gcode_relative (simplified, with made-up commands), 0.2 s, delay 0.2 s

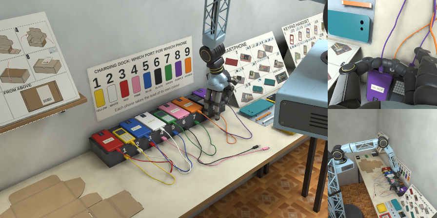R 594 -460 72, -12 -20 -97, 21 95 -22, 0, tips 0 -12 160, 30 94 177, 0 6 162, -30 94 177. Base. Camera 17 808 822, 52 -71 -48, -83 -55 -8

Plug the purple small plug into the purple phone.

G91 G1 X2.8 Y-0.7 Z0.5
M100 (thumb) 0.0 3.5 -2.5
M100 (middle) 0.0 -6.0 -5.0
M100 (ring) 0.0 1.8 -0.6
